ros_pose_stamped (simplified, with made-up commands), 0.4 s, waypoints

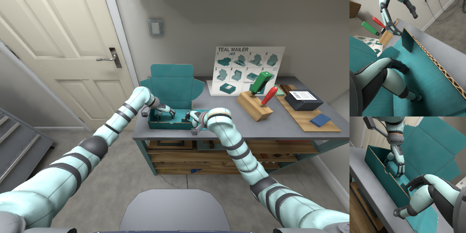R 446 -74 75, 6 19 -98, 95 29 12, 61, tips 12 3 104, 18 76 105, 3 76 105. L 534 52 15, 2 -1 -100, -14 99 -1, 64, tips 12 -1 105, 18 -78 105, 4 -78 105. Base. Head 0 46. Camera 112 1 545, 63 0 -77, 0 -100 0
right_pose: {position: {x: 0.4462, y: -0.0736, z: 0.0747}, orientation: {x: -0.589, y: -0.802, z: -0.097, w: 0.033}}
right_gripper: {position: 0.0609}
right_thumb: {thumb_x: 0.0123, thumb_y: 0.0026, thumb_z: 0.1040}
right_index: {index_x: 0.0184, index_y: 0.0763, index_z: 0.1050}
right_middle: {middle_x: 0.0033, middle_y: 0.0759, middle_z: 0.1050}
left_pose: {position: {x: 0.5343, y: 0.0524, z: 0.0147}, orientation: {x: -0.072, y: 0.997, z: -0.004, w: 0.010}}
left_gripper: {position: 0.0643}
left_thumb: {thumb_x: 0.0124, thumb_y: -0.0013, thumb_z: 0.1048}
left_index: {index_x: 0.0178, index_y: -0.0783, index_z: 0.1054}
left_middle: {middle_x: 0.0036, middle_y: -0.0781, middle_z: 0.1054}
base: {forward: 0.0000, left: 0.0000, turn_left: 0.000}
head: {pan: 0.001, tilt: 0.803}

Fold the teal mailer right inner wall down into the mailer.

right_pose: {position: {x: 0.4853, y: -0.1338, z: 0.0962}, orientation: {x: -0.389, y: -0.917, z: -0.085, w: 0.013}}
right_gripper: {position: 0.0601}
right_index: {index_x: 0.0175, index_y: 0.0753, index_z: 0.1050}
right_middle: {middle_x: 0.0030, middle_y: 0.0750, middle_z: 0.1049}
left_pose: {position: {x: 0.5341, y: 0.0535, z: 0.0013}, orientation: {x: -0.074, y: 0.997, z: 0.002, w: 0.005}}
left_gripper: {position: 0.0676}
left_thumb: {thumb_x: 0.0155, thumb_y: -0.0029, thumb_z: 0.1053}
left_index: {index_x: 0.0178, index_y: -0.0785, index_z: 0.1054}
left_middle: {middle_x: 0.0028, middle_y: -0.0860, middle_z: 0.1070}
base: {forward: -0.0001, left: 0.0000, turn_left: 0.000}
head: {pan: 0.017, tilt: 0.803}
